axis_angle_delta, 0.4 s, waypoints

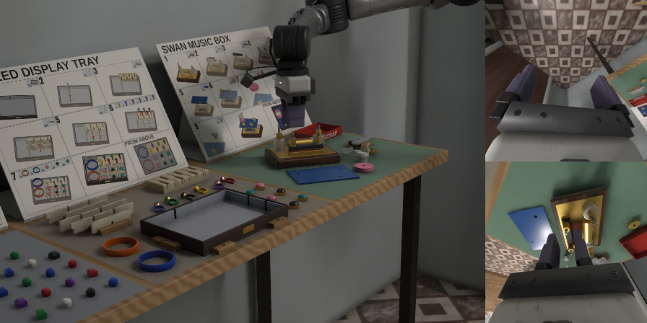R 464 -655 106, 0 0 -100, -93 -37 0, 26. L 497 -47 232, 0 0 -100, 0 -100 0, 94. Base. Camera 1998 -544 479, -95 -14 -29, -14 99 -3

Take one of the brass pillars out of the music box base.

right position: -0.1 0.0 -0.7; rotation: -0.78 0.45 0.44 0.5
left position: 0.0 0.0 0.0
base: 0.0 0.0 0.0
